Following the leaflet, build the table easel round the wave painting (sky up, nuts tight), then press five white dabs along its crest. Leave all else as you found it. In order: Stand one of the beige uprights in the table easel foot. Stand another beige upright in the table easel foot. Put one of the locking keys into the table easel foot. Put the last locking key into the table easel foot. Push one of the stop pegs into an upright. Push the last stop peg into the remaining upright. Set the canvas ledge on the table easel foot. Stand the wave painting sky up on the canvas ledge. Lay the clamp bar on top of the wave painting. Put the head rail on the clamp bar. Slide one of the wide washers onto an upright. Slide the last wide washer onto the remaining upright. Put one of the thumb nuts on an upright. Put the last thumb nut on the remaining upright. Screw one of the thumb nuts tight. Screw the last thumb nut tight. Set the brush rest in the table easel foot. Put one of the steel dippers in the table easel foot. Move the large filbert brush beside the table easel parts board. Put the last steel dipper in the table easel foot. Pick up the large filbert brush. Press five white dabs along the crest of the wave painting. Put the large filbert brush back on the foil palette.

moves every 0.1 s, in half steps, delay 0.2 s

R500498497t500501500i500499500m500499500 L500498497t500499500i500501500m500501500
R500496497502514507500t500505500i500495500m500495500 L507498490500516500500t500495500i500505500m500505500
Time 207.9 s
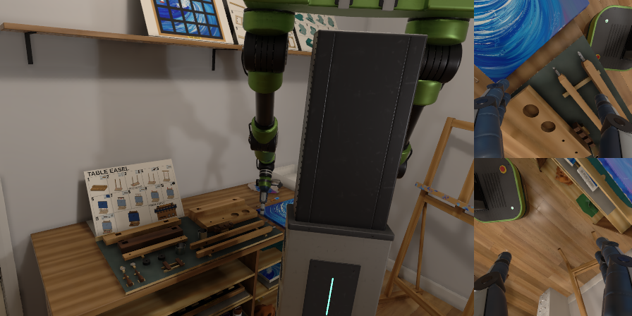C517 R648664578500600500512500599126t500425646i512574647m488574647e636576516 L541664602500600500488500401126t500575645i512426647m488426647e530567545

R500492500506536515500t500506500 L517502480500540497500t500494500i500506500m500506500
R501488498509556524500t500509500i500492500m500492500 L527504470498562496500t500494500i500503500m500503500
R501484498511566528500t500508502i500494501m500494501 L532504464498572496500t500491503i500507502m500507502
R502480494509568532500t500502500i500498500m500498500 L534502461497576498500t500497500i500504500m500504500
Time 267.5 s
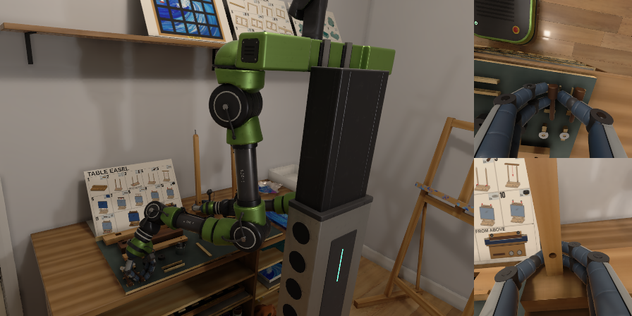C517 R462671609442528577580501560009t500487645i512513646m488513646e581621544 L426683490500600500424500435010t500514645i512484646m488490646e518620465

hold
hold
hold
R505502496
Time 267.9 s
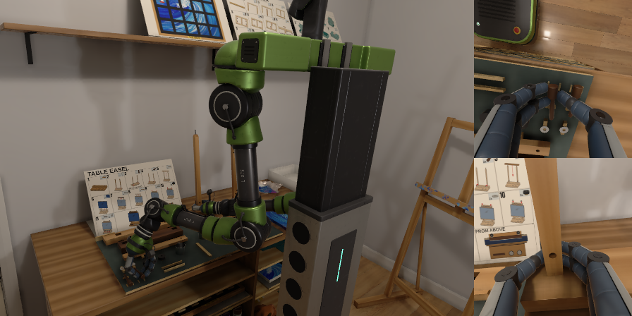C517 R462671609442528577580501560009t500487645i512513646m488513646e581621544 L426681490500600500424500435010t500514645i512485646m488490646e518620465

R508502493t500508497i500492497m500492497
Rt500503499i500497499m500497499
Rt500499500i500501500m500501500
Rt500498500i500502500m500502500
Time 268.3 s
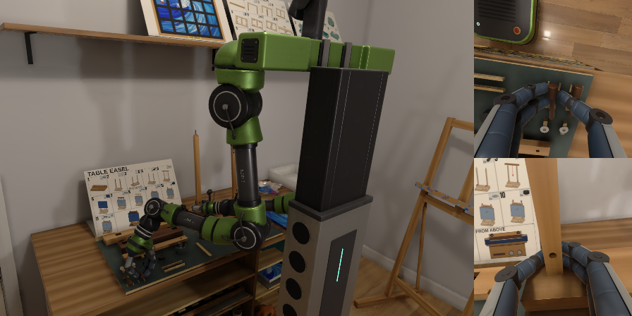C517 R462671609442528577580501560010t500486645i512513646m488514646e581621543 L426681490500600500424500435010t500514645i512485646m488490646e518620465

Rt500497500i500504500m500503500
Rt500496500i500504500m500504500
Rt500493500i500506500m500508500
Ri500505500m500509500
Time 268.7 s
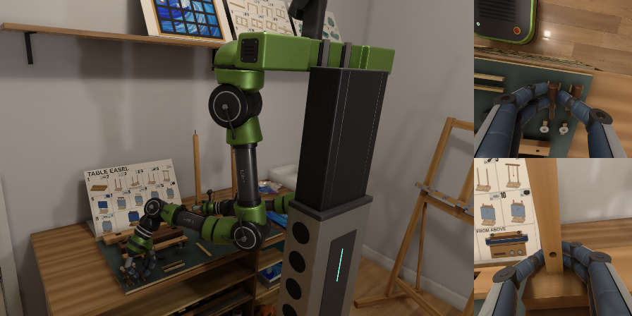C517 R462670609442528576580501560017t500482646i512517646m488517647e581621543 L426681490500600500424500435010t500514645i512485646m488490646e518620465

Rm500509500
Ri500502500m500508500
Rt500497500i500503500m500509500
Ri500503500m500509500
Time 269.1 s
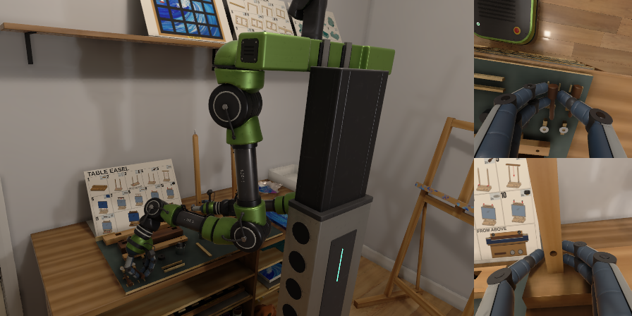C517 R462670608442528576580501560027t500477646i512521646m488522646e581621543 L426681490500600500424500435010t500514645i512485646m488490646e518620465

Rt500496500i500505500m500511501
R506502499m500510501
R508502496m500509501 L503494500
R523496475i500501500m500507501 L508466509502500497500
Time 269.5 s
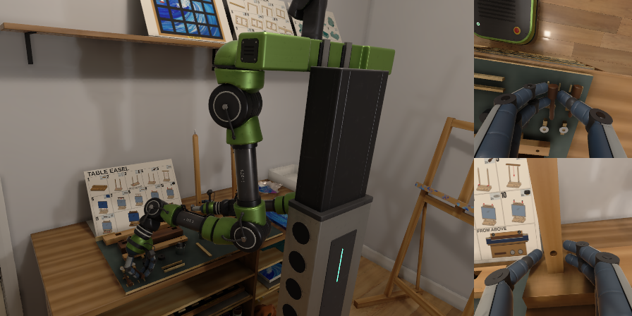C517 R463670608442528576580501560036t500473646i512526647m488528646e581621543 L426681490500600500424500435010t500514645i512485646m488490646e518620465

R541490451 L518440526505500494500
R556484434m500503501 L539436561508502489500
R562480434503500500500t500499500i500501500 L561454595512502484500
R557482450516490495500m500499501 L578474620514504481500
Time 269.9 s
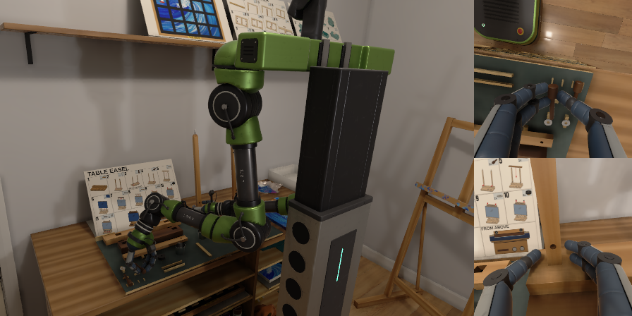C517 R468669601442528576580501560040t500473646i512526647m488534647e588622540 L430673496504600503424505435010t500514645i512485646m488490646e517620465

R550484473534480491500t500498500i500502500m500499500 L585482630515504479500
R548484496551472485500m500495500 L587486634515506479500
R550482513560466480500t500498500i500502500 L587488634515504479500
R559480528564466478500 L588490633514504481500
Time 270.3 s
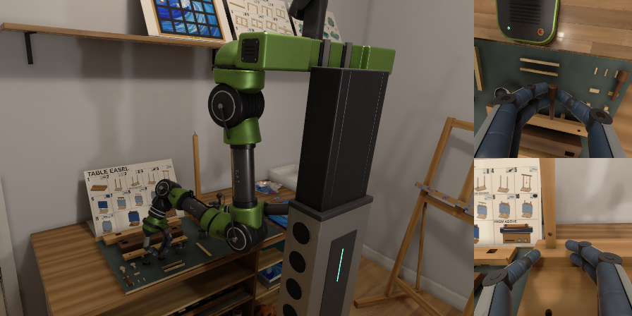C517 R477666597435517574572484567041t500471646i512528647m488532647e598621536 L443670517514598511423518438010t500514645i512485646m488490646e512620463

R564478538566466474500t500498500i500502500m500500499 L591490632514504481500
R568476543566466472500i500502500 L591490632515504484500
R571474545564466470500t500497500i500503500m500502500 L591492632515504484500
R573474549564468468500i500502500 L592496631513504482500
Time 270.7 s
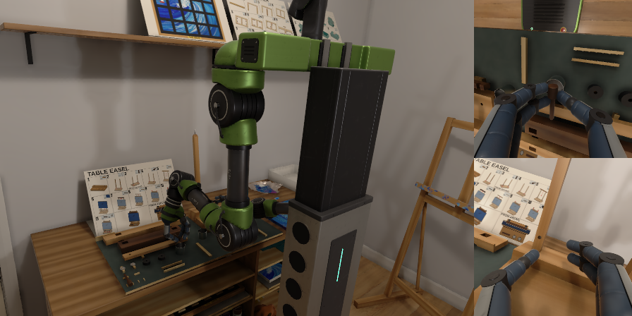C517 R485663602424503565556452568043t500469646i512529647m488530647e602620530 L456668537523596517424528441010t500514645i512485646m488490646e505621467

R575476550564468468500t500497500i500502500m500502500 L594498629513504482500
R575478550563468465500 L595498630513504482500
R574480552562468464500t500498500i500502500m500502500 L595496630511502481500
R575484553560468462500i500502500 L598494630510502483500
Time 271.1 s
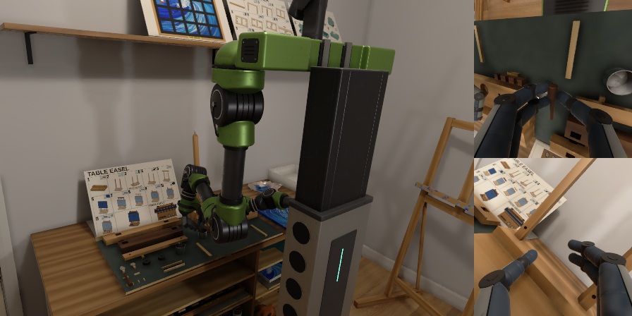C517 R497658610412497548532421553048t500467646i512532647m488532647e600620525 L472668559532592522426539445010t500514645i512485646m488490646e500621477

R575486553560468462500t500498500i500503500m500502500 L598492627509500482500
R577490554561468461500m500502500 L599492625508500483500
R577490554560468460500t500498500i500502500m500502500 L599488625508500483500
R578492553560466460500 L600486627506500485500
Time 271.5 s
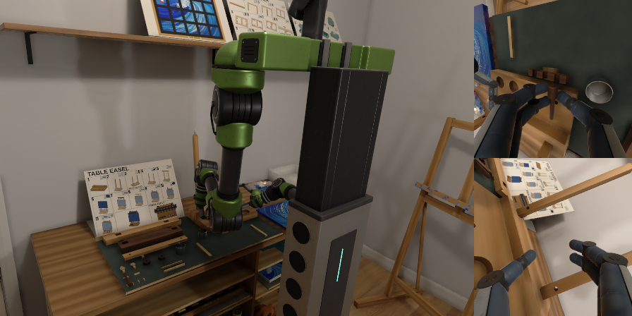C517 R511656619404505528501402521052t500465646i512534647m488534647e594621526 L490667583542587527430549448010t500514645i512485646m488490646e497620491

R578494553558466458500i500501500 L600484627505498484500
R580496554558464458500m500501500 L600484627505498484500
R580496554557464457500 L597484624505496484500
R580496554557464457500 L589484625504496481500
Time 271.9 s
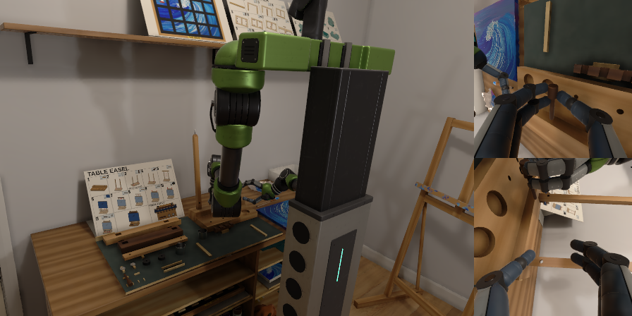C517 R525656628403521513477404485054t500464646i512535647m488535647e591621532 L507664604549582529435556449010t500514645i512485646m488490646e498614509

R578496553557464457500 L571486622503494480500
R578494553555464456500 L537492605
R579494551555462456500 L502500578502496491500
R579494551553462455500 L487502545
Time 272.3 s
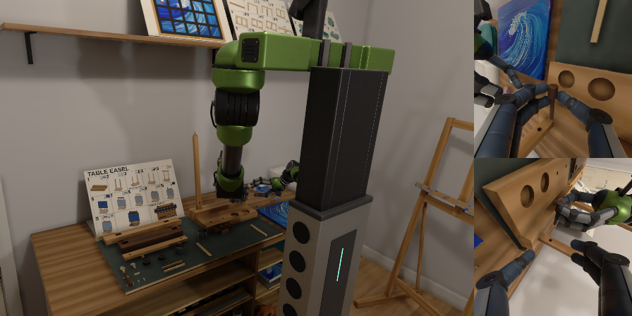C517 R537657635408539504463419454054t500464646i512535647m488535647e589622539 L518663622556577531442563448010t500514645i512485646m488490646e500604527

R575494546551464458500
R555494533535476469500 L495498504
R531496515520488483500
R509498504508496493500
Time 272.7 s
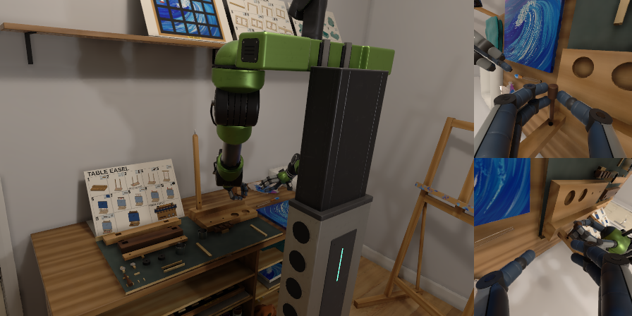C517 R550656644420561500459447426054t500464646i512535647m488535647e589621544 L516663628557576531443564448010t500514645i512485646m488490646e499600533

hold
hold
hold
hold
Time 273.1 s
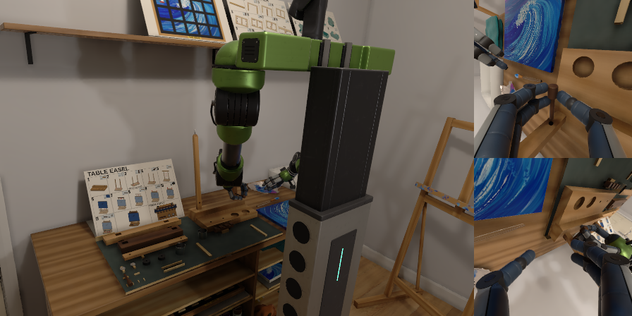C517 R551657644422562501459449424054t500464646i512535647m488535647e589621544 L516663628557576532443564448010t500514645i512485646m488490646e499600533

hold
R498496493 L498498496
hold
hold
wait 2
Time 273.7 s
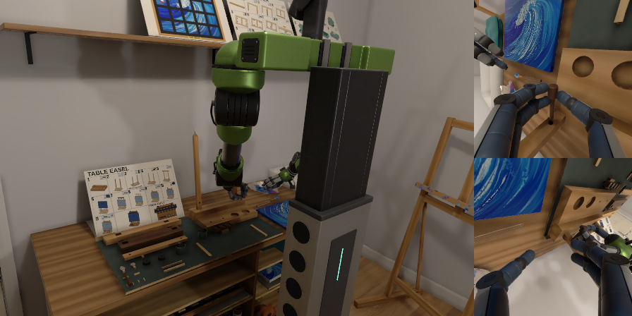C517 R550656644422562501459449424054t500464646i512535647m488535647e589621544 L516663628557576532443564448010t500514645i512485646m488490646e499600533

hold
L497498500503502502500
L495498504505502504500
L491500506
L491500506503500502500
L490500507
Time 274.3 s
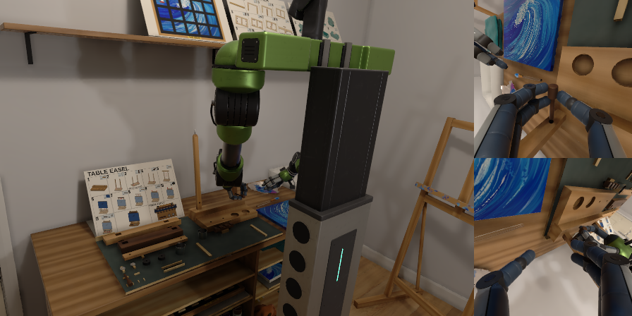C517 R550656644421562501459449424054t500464646i512535647m488535647e589621544 L515663629556576532442564450010t500514645i512485646m488490646e499600533

L491500508
L491500508
L491500508
L492500507
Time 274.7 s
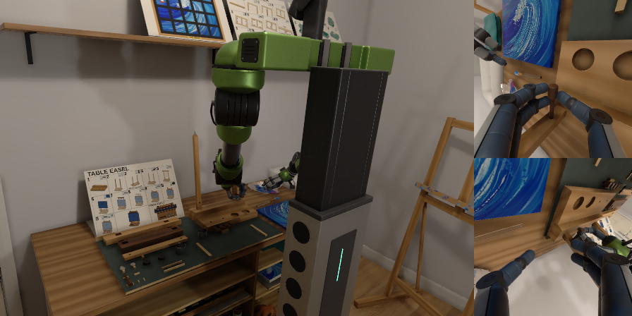C517 R550656644421562501459449424054t500464646i512535647m488535647e589621544 L514663631555576533442564450010t500514645i512485646m488490646e498598535

L492500507
L492500507
L492500507
L494498505
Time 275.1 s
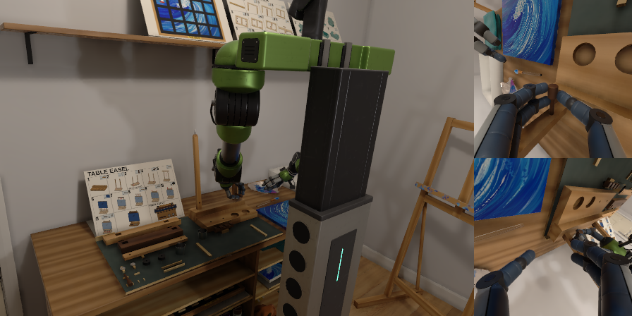C517 R550656644421562501459449424054t500464646i512535647m488535647e589621544 L513664632555576533442564450010t500514645i512485646m488490647e497596537

hold
hold
Li500506498m500507497
hold
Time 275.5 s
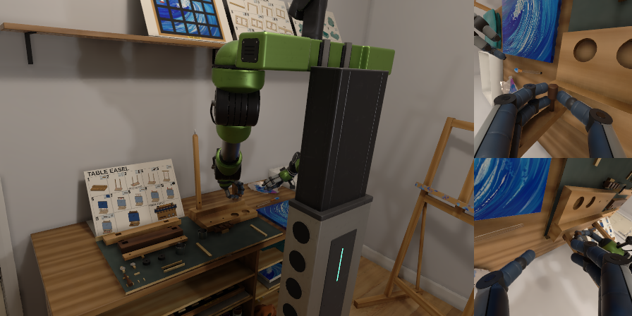C517 R550656644421562501459449424054t500464646i512535647m488535647e589621544 L512664633555576533442564450010t500514645i512485646m488490646e497595538

hold
Lt500497499i500503499m500503499
Lt500499500i500500501m500500501
Lt500502500i500498500m500498500
Lt500503500i500497500m500497500
Lt500503499i500497499m500497499
Lt500502500
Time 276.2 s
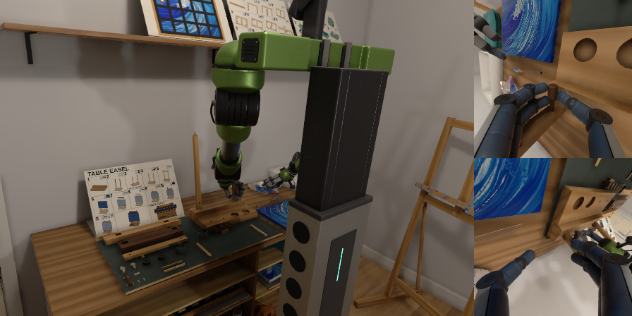C517 R550656644421562501459449424054t500464646i512535647m488535647e589621544 L512664633555576533442564450013t500515645i512483647m488489647e497595538

Li500501500m500495500
Lt500501500i500501500
Lt500503500i500499500m500494500
Lm500496500
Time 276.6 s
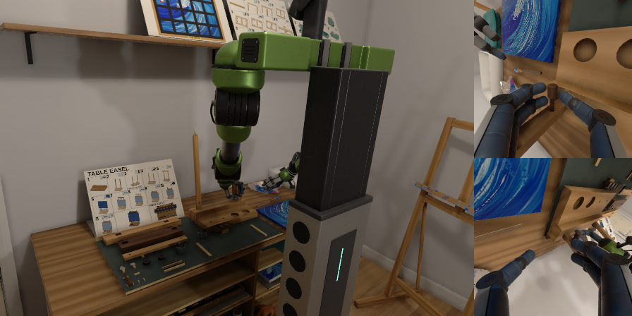C517 R550656644421562501459449424054t500464646i512535647m488535647e589621544 L512664633555576533442564450019t500518645i512482646m488483647e497595538

hold
hold
L508496486
L521494468
L530494453
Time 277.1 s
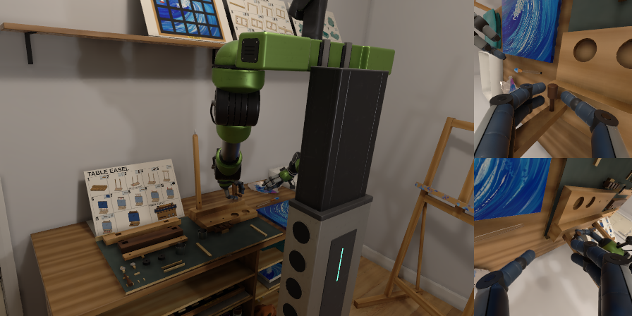C517 R550656644421562501459449424054t500464646i512535647m488535647e589621544 L512664633555576533442564450024t500521645i512480646m488480647e497595538

L529498447
L516506455
L497516468
L485518486
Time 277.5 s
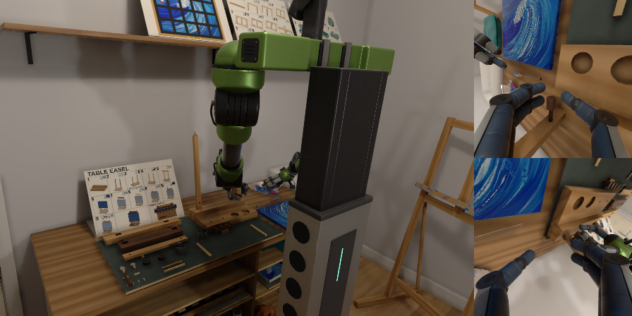C517 R551656644421562501459449424054t500464646i512535647m488535647e589621544 L516664625555577533441564450024t500521645i512480646m488480647e499603529

L478514503
L478508516
L480504520
L482504521
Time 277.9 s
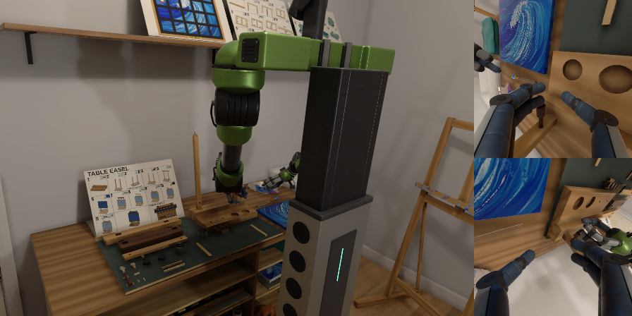C517 R550656644422562501459449424054t500464646i512535647m488535647e589621544 L514666624555576533442564450024t500521645i512480646m488480647e498603529

L483502520
L485500514
hold
hold
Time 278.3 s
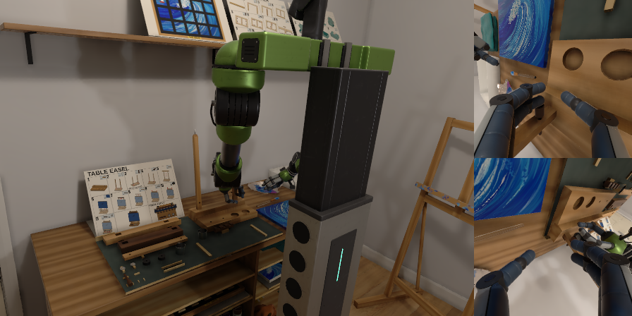C517 R551656644421562501459449424054t500464646i512535647m488535647e589621544 L511667628555576533442564450024t500521645i512480646m488480647e497599534

hold
L510482480
L512468457500500503500
L493468422498502509500
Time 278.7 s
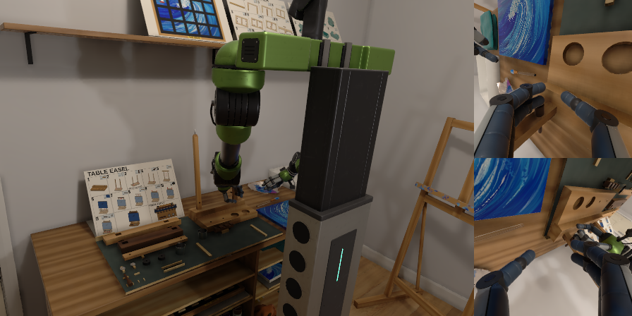C517 R551656644421562501459449424054t500464646i512535647m488535647e589621544 L510667629555576533441564450024t500521645i512480646m488480647e497599534

L460480396496504515500
L431496379495504516500
L412506373494504515500
R498498499 L405512373492504514500
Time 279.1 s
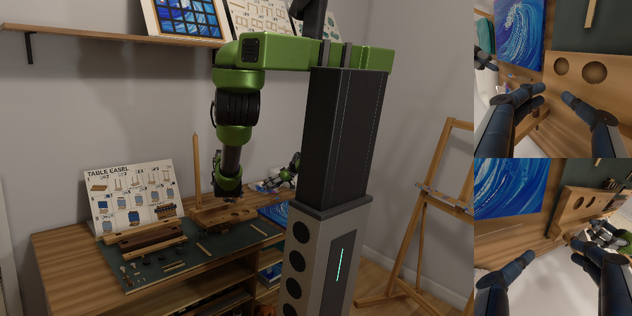C517 R551656644421562501459449424054t500464646i512535647m488535647e589621544 L504663612549581531436558450024t500521645i512480646m488480647e497609519

L404512374492502514500
L405512373494502515500
L405512373494500515500
L406510371492500514500t500497499i500502499m500503499
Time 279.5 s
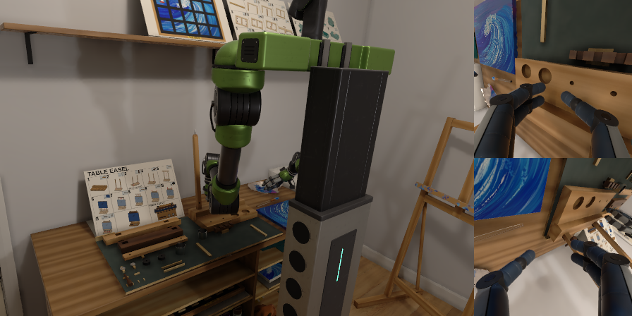C517 R550656644421562501459449424054t500464646i512535647m488535647e589621544 L488665591543586528431551449024t500521645i512480646m488480647e495616503

L406510371492500514500t500501500i500499500m500501500
L409508371491500516500t500498500i500501500m500502500
L410508369491500516500t500495499i500504500m500504499
L410506369491498516500t500493498i500506499m500506498
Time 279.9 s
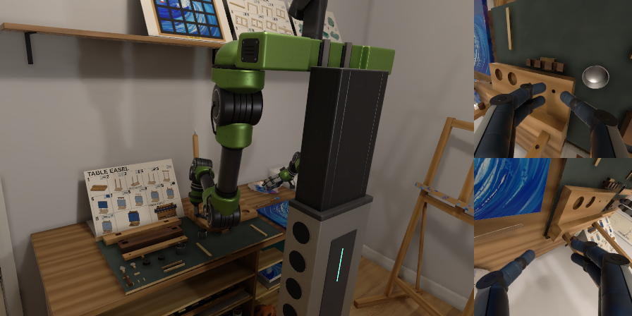C517 R550656644421562501459449424054t500464646i512535647m488535647e589621544 L474667573537590525428544447022t500520645i512481646m488481646e496620488

L412506367489498514500t500502501i500499501m500499501
L412506367488498516500i500497501
L414506367488498516500m500496501
L414506367487496518500
